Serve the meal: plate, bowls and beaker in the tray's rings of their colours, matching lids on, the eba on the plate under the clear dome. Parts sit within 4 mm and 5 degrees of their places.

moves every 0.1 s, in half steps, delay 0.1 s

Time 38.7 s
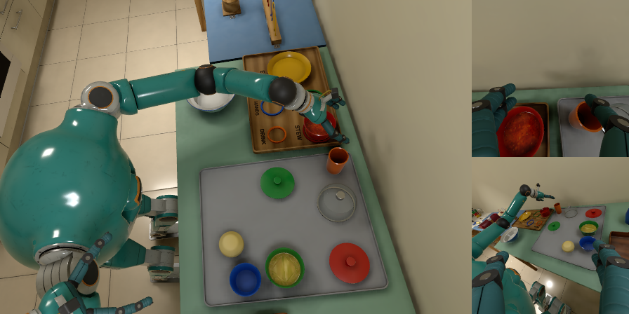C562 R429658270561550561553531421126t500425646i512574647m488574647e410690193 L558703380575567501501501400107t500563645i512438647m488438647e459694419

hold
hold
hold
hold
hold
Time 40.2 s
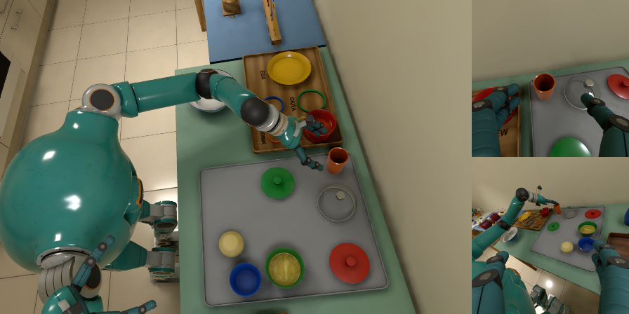C562 R430658269561550561553531421126t500425646i512574647m488574647e411690192 L535701354573567487482501402097t500558646i512443647m488443647e459698416

L426496422501518503500
L427498420502518501500
L427502420500518500500
L427506420499518502500
L426510422501518503500e511490466
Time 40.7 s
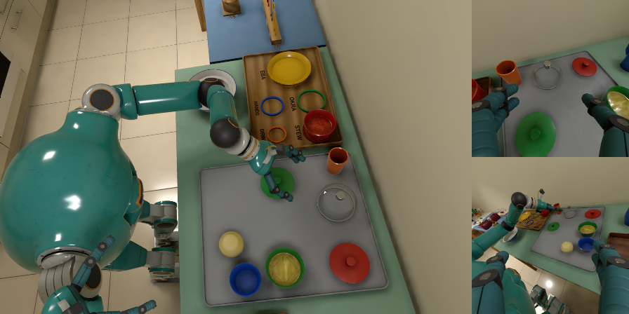C562 R430658269561550561553531421126t500425646i512574647m488574647e411690192 L517701334570568478468501405098t500558646i512443646m488443646e461699409

L426514422501518503500e510488461
L428518423499518502500e508498456
L428522423499518502500e505504451
L428524423499518502500e508488456
L429526425501516503500e506488453
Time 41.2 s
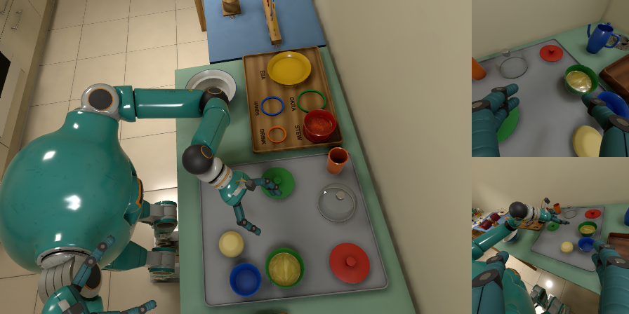C562 R430658269561550561553531421126t500425646i512574647m488574647e411690192 L496706310564569466452501412098t500558646i512443646m488443646e464698396

L429530425501518503500
L431532426499518502500
L436530430499516502500
L444528439500514500500
L463530450500512500500
